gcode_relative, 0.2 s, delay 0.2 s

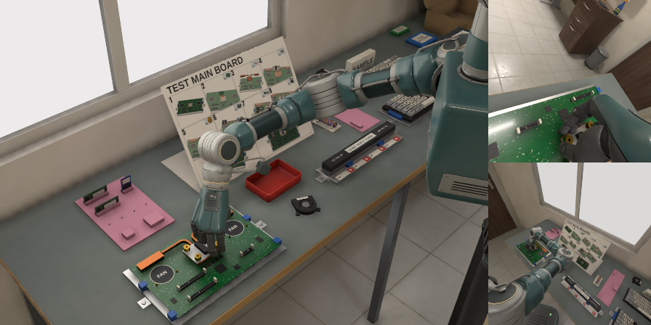R 505 111 851, 0 -9 -100, -10 99 -9, 12, tips 14 34 124, 23 56 125, 8 67 127, -10 41 65, -21 39 58. Base. Camera 189 948 1802, 23 -75 -63, -96 -29 0

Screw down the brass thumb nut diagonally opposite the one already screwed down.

G91 G1 X0.1 Y1.0 Z-0.3 A-0.1 B0.1 C-21.3 S0.0
M100 (ring) 0.1 -0.1 -1.3
M100 (base) -0.2 0.4 0.1
